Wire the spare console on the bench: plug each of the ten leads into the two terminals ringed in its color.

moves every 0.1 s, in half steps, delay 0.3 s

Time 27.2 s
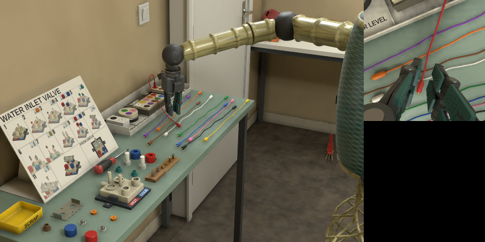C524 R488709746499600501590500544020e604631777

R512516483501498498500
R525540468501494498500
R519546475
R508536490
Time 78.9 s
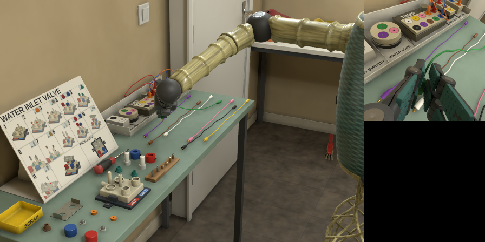C524 R478699720484561578599506516010e573624751

R424500570531450514500
R423502574529448516500
R426502572527450515500
R431504568525452514500
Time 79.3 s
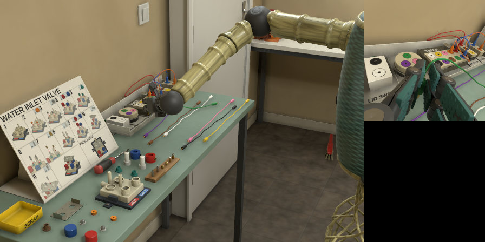C524 R463697731454535582588504547010e572619750

R444508555520460515500
R462516538515470518500
R479516520508480515500
R491510508501490509500
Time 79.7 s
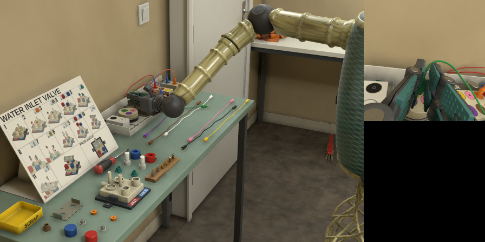C524 R448697744428515568569501573010e576619754

hold
R503500499500500500500
hold
hold
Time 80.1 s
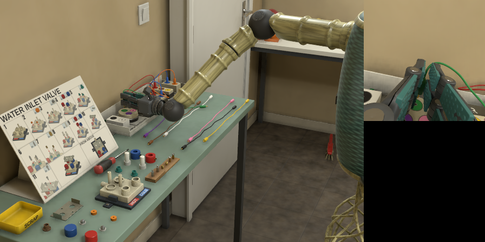C524 R441699751415500553553500585010e577624755

hold
hold
hold
hold
